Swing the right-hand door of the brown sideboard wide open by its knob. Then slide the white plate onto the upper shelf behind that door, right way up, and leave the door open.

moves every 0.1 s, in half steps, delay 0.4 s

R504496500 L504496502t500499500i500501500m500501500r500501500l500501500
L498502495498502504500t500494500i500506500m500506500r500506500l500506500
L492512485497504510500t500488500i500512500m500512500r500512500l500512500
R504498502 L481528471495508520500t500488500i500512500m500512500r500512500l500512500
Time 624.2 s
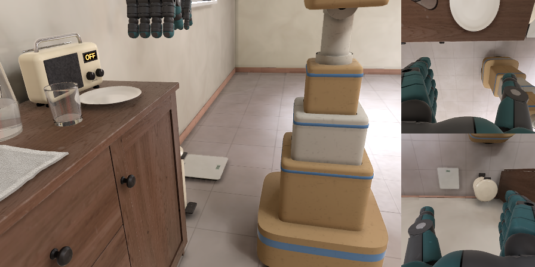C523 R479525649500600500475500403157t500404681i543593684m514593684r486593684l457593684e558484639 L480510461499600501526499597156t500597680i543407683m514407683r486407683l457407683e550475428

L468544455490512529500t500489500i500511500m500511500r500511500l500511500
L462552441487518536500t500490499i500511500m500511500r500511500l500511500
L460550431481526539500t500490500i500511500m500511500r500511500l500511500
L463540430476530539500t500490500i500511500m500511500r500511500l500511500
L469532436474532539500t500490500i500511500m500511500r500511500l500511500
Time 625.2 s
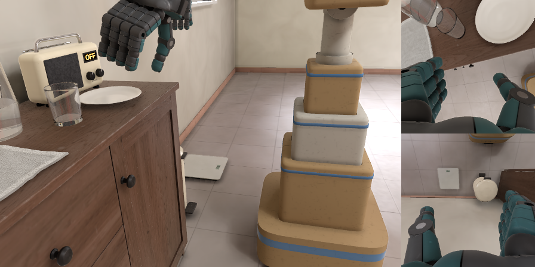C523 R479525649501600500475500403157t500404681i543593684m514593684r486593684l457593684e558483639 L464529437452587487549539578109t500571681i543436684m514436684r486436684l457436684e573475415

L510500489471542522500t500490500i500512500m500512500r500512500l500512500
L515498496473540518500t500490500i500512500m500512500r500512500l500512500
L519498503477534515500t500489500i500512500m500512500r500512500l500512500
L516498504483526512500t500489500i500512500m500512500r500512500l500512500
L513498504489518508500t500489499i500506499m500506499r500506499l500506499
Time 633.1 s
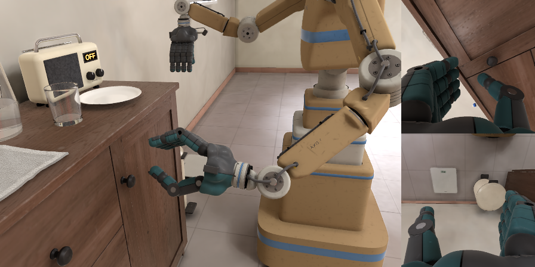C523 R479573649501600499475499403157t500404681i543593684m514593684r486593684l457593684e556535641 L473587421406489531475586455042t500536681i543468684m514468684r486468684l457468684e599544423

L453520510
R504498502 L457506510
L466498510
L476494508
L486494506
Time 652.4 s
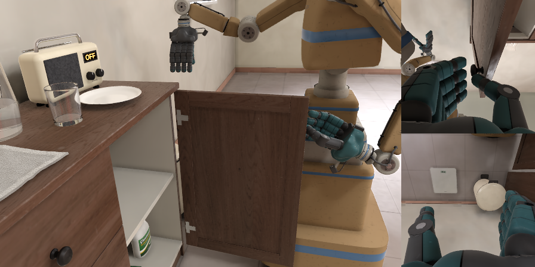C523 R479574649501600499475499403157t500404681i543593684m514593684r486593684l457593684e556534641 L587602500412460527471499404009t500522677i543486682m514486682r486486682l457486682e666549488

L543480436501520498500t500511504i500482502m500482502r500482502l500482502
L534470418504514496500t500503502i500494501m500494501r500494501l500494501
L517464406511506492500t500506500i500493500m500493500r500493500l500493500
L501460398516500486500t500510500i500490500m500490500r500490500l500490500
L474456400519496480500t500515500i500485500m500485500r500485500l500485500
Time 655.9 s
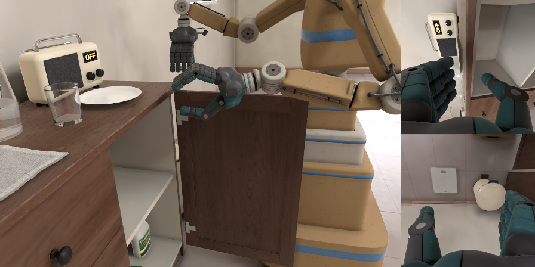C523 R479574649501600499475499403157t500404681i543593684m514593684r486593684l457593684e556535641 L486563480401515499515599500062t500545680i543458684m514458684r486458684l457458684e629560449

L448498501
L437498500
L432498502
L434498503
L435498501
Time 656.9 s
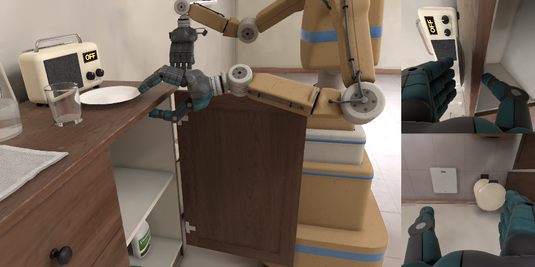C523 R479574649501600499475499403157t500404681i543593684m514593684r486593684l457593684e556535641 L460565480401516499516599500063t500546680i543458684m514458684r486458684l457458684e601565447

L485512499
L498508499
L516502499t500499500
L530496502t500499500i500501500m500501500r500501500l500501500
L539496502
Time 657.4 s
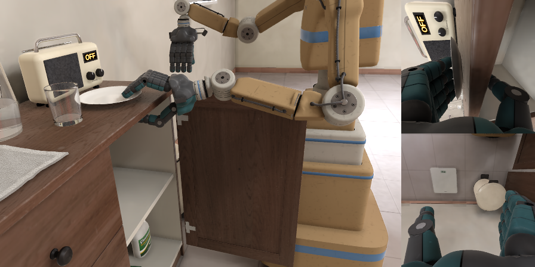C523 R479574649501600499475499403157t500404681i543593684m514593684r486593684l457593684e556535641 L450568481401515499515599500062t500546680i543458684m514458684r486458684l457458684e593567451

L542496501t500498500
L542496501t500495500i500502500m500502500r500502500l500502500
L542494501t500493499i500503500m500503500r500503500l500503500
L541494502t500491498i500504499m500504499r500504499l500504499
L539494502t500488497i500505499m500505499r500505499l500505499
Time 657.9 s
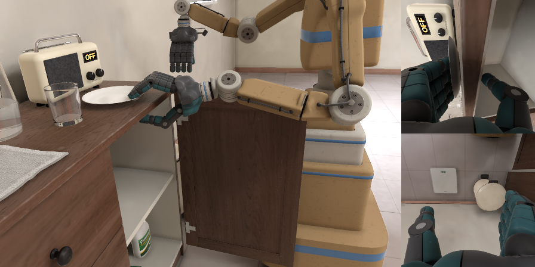C523 R479574649501600499475499403157t500404681i543593684m514593684r486593684l457593684e556535641 L457568481401515499515599500061t500545680i543458684m514458684r486458684l457458684e600567450

L540492500
L540490500t500491497i500504499m500504499r500504499l500504499
L539490502t500492498i500504499m500504499r500504499l500504499
L532490503
L524490501t500492498i500504500m500504500r500504500l500504500
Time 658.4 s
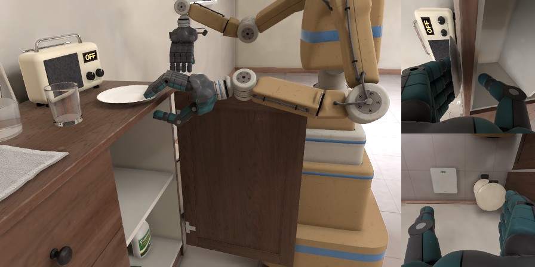C523 R479574649501600499475499403157t500404681i543593684m514593684r486593684l457593684e556535641 L468567481401515499515599500046t500534678i543462683m514462683r486462683l457462683e610566450

L515490501t500495499
L506490501t500492497i500504499m500504499r500504499l500504499
L502490501t500498500i500501500m500501500r500501500l500501500
L500488500t500495498i500502499m500502499r500502499l500502499
L502488501t500492498i500509499m500509499r500509499l500509499
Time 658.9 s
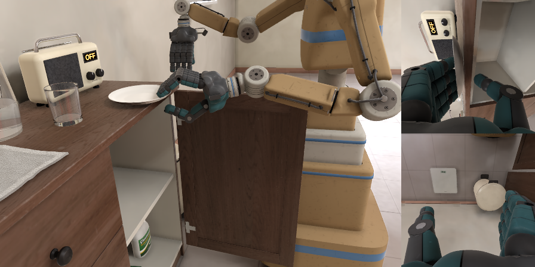C523 R479574649501600499475499403157t500404681i543593684m514593684r486593684l457593684e556535641 L475565481401515499515599500033t500525676i543467682m514467682r486467682l457467682e617564450

L502488501t500488497i500511499m500511499r500511499l500511499
L502490501t500507506i500500502m500500502r500500502l500500502
L500490500t500507506i500495502m500501502r500501502l500495502
L500490500t500507506m500505502r500505502
L501488503t500501503m500509501r500509501l500496501
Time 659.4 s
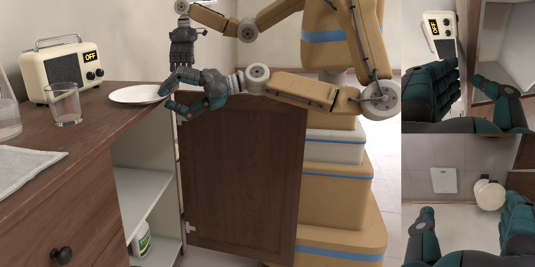C523 R479574649501600499475499403157t500404681i543593684m514593684r486593684l457593684e556535641 L475564481401515499515599500021t500519674i543472681m514472681r486472681l457472681e617564449

L502490501m500511500r500511500
L502490501t500497501m500511500r500511500
L502492501t500499500i500501500m500501500r500501500l500501500
Lt500493497i500504499m500504499r500504499l500504499
Lt500498500i500502500m500502500r500502500l500502500
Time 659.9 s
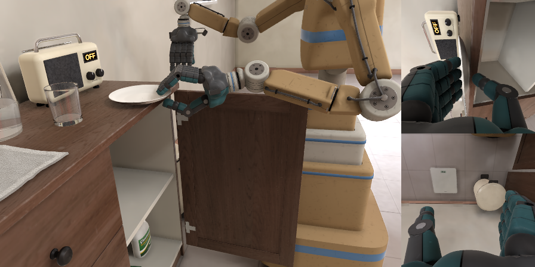C523 R479574649501600499475499403157t500404681i543593684m514593684r486593684l457593684e556535641 L475562481401515499515599500022t500523680i543475684m514475684r486475684l457475684e615563447

Lt500496500i500505500m500505500r500505500l500505500
Li500504500m500504500r500504500l500504500
Lt500497501i500505500m500505500r500505500l500505500
Lt500496500i500505500m500505500r500505500l500505500
Lt500501500i500504500m500504500r500504500l500504500
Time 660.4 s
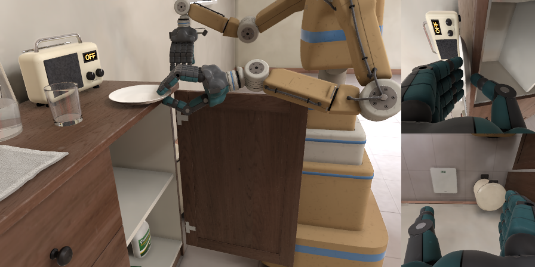C523 R479574649501600499475499403157t500404681i543593684m514593684r486593684l457593684e556535641 L475561481401515499515599500015t500519679i543478683m514478683r486478683l457478683e615563447

Li500505500m500505500r500505500l500505500
Li500500501m500505500r500505500l500500501
Li500499500m500505500r500505500l500499500
Lm500506500r500506500
hold
hold
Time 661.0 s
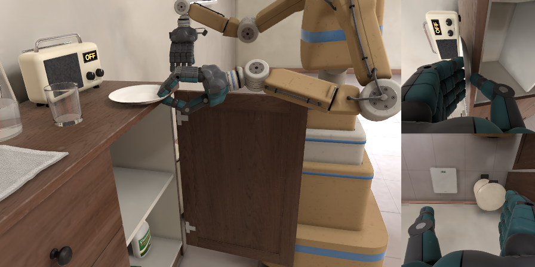C523 R479574649501600499475499403157t500404681i543593684m514593684r486593684l457593684e556535641 L475561481401515499515599500007t500519680i543486684m514486684r486486684l457486684e615563447

hold
hold
Lm500506499r500506499
hold
hold
Lt500498499i500502499m500502499r500502499l500502499
Lt500489496i500506498m500506498r500506498l500506498
Lt500479491i500510496m500510496r500510496l500510496
Lt500475488i500512495m500512495r500512495l500512495
Li500512495l500512495
Lm500512495r500512495
Li500512495l500512495
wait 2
L503492499500500504500
L504486500500500509500
L506478501500500518500
L511470501500500522500
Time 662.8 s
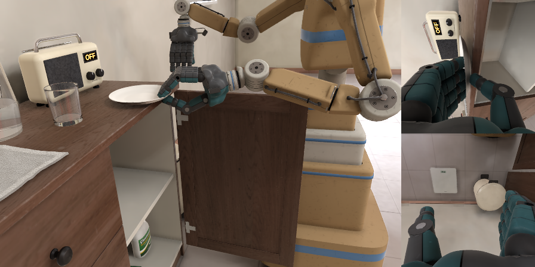C523 R479574649501600499475499403157t500404681i543593684m514593684r486593684l457593684e556535641 L475561481401515499515599500002t500515679i543488683m514488683r486488683l457488683e615563447

L518466495500502527500
L526464488500504527500
L544476470498510517500
L559484453498514508500
L569490442500516504500
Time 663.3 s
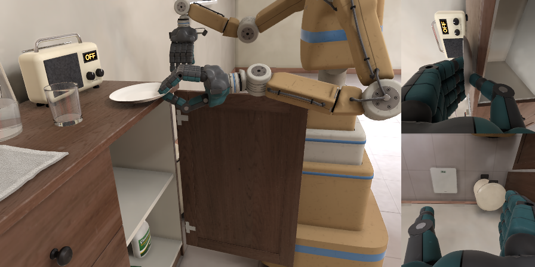C523 R479574649501600499475499403157t500404681i543593684m514593684r486593684l457593684e556535641 L476557481400502499502600500002t500515679i543487684m514487684r486487684l457487684e620563449

L569490442501516503500
L570490445501516503500
L566488448500514504500
L559488453500512504500
L548490461502510505500
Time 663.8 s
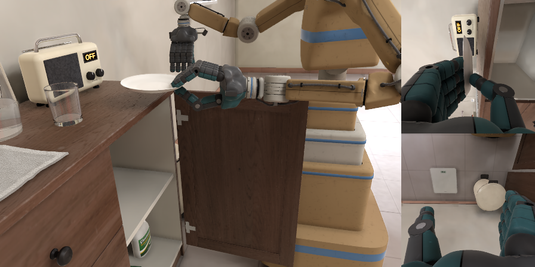C523 R479574649501600499475499403157t500404681i543593684m514593684r486593684l457593684e556535641 L490553470401493511493600500002t500515679i543487684m514487684r486487684l457487684e629534422

L537492471502506505500
L523492480500502504500
L512490488500500504500
hold
hold
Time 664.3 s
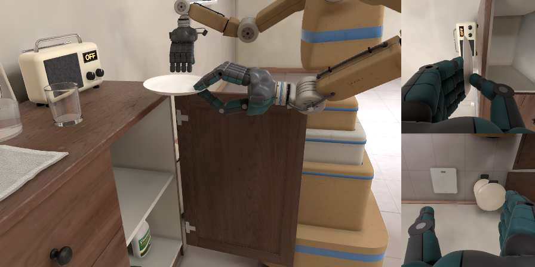C523 R479574649501600499475499403157t500404681i543593684m514593684r486593684l457593684e556535641 L506553458403494525494600502002t500515679i543487684m514487684r486487684l457487684e626504409

Lt500479490i500513494l500513494
hold
hold
R502502501 L502500501e501516503
R502516501e493514496 L502512501e499526502
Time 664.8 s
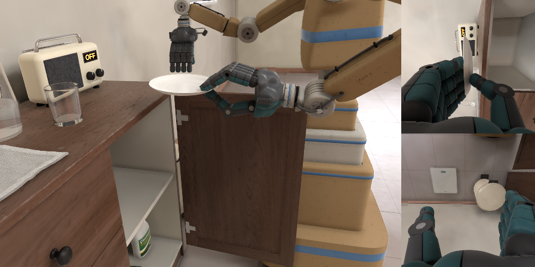C523 R479574649501600499475499403157t500404681i543593684m514593684r486593684l457593684e556535641 L508552456404493525493600502002t500515679i543487684m514487684r486487684l457487684e626502408

R504540502501500498500e493532496 L502528501e496538503
R504560502499500497500e493546496 L502542501e499552506
R504574500497500496500e496552496 L502550501e505562509
R504566500499500497500e495550497 L502544501e497552505
R506558501499500497500e493548496 L502536501e490540502
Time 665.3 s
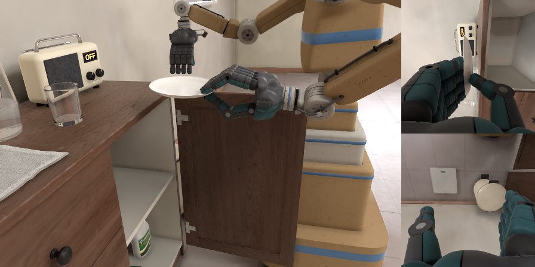C523 R479578649502600499475500403157t500404681i543593684m514593684r486593684l457593684e556539641 L508556456403493525493600502002t500515679i543487684m514487684r486487684l457487684e626506409

R506556501499500497500e493546496 L504534502e488536501
R506550501499500497500e492546498 L504528502e484528496
R504528500e491534500 L502514501501500503500e475512492
Le487506496
hold
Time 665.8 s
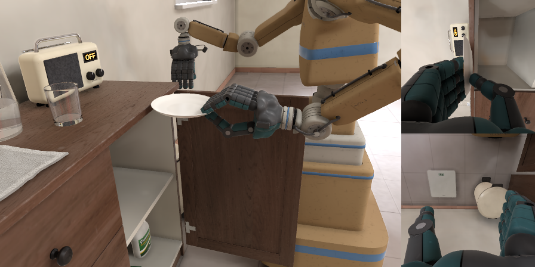C523 R480597649505600498475499403157t500404681i543593684m514593684r486593684l457593684e555554641 L508570456403493525493600502002t500515679i543487684m514487684r486487684l457487684e626518410

hold
hold
hold
L502506501
L504518502
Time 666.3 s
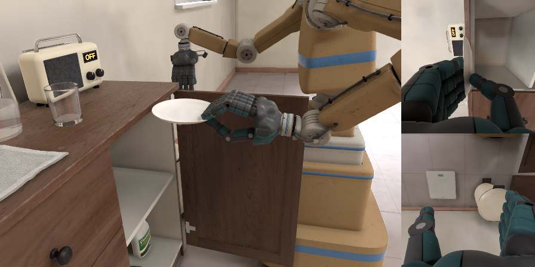C523 R480601649506600498475499403157t500404681i543593684m514593684r486593684l457593684e555559642 L508572456403492525493600502002t500515679i543487684m514487684r486487684l457487684e623518409

L504534502
L502552501
L500568500
L498578499
L486582502
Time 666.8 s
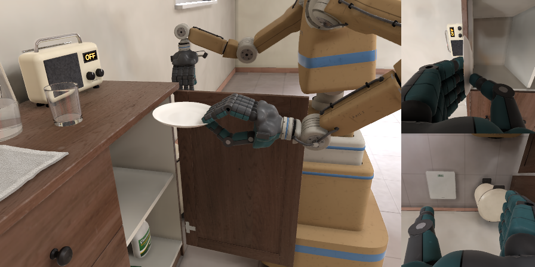C523 R480601649506600498475499403157t500404681i543593684m514593684r486593684l457593684e555559642 L508577456403492525492600502002t500515679i543487684m514487684r486487684l457487684e629527413

L471578504499502497500t500479491i500514494l500514494
L454568504498502495500
L440558504498500495500
L435554506498500495500
L435554506498500495500
